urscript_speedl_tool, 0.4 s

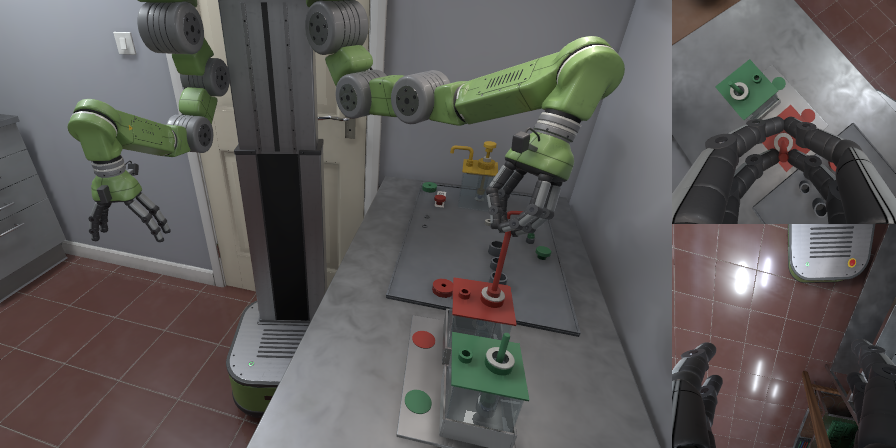R -476 482 771, 0 100 0, 100 0 -4, 126, tips 18 -74 147, 18 74 147, -18 74 147, -18 -74 147. L 275 341 558, -36 90 -24, -54 0 84, 0, tips 19 6 146, 18 -7 146, -18 -11 147, -18 11 147. Base. Camera 1454, -1 52 86, 100 1 0

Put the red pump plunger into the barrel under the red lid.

speedl(in_tool([0.000, 0.000, 0.000, 0.00, 0.00, 0.00]), a=5) # right
rq_move(0) # right
set_thumb([0.000, 0.000, 0.000]) # right
set_index([0.000, 0.000, 0.000]) # right
set_middle([0.000, 0.000, 0.000]) # right
set_ring([0.000, 0.000, 0.000]) # right
speedl(in_tool([-0.007, 0.000, 0.012, 0.00, 0.00, 0.00]), a=5) # left
rq_move(255) # left
set_thumb([0.000, 0.000, 0.000]) # left
set_index([0.000, 0.000, 0.000]) # left
set_middle([0.000, 0.000, 0.000]) # left
set_ring([0.000, 0.000, 0.000]) # left
set_base([0.000, 0.000, 0.000])
